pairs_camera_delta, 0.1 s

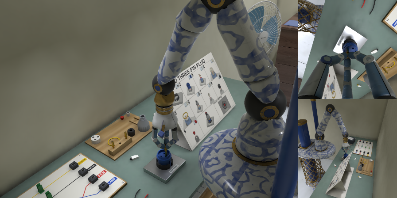R 62 166 1020, 6 86 51, -77 -29 58, 4, tips 0 -8 146, 10 6 146, -9 6 147. Base. Camera 795, -8 -86 -51

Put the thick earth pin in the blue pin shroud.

position x=+1 y=+11 z=+7 grip=-4 thumb thumb_x=+0 thumb_y=+5 thumb_z=-3 index index_x=-9 index_y=-5 index_z=-5 middle middle_x=+9 middle_y=-5 middle_z=-5 | base forward=+0 left=+0 turn_left=+0.0
